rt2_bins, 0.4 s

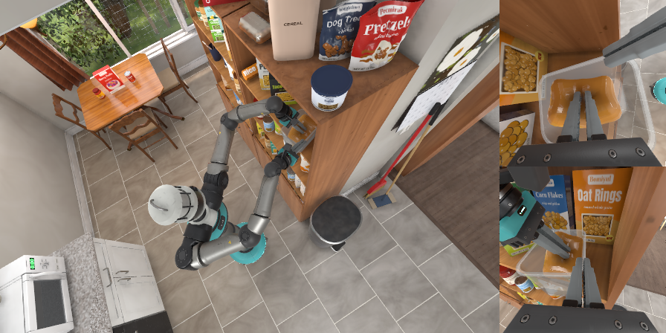R 392 412 1577, 40 85 -36, 88 -46 -10, 2. L 378 495 1551, 53 10 -84, -48 -79 -39, 8. Camera 440 -115 2493, -25 36 -90, 95 26 -16

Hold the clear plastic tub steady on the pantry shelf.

0 128 128 128 128 128 128 250 128 130 105 124 142 117 237
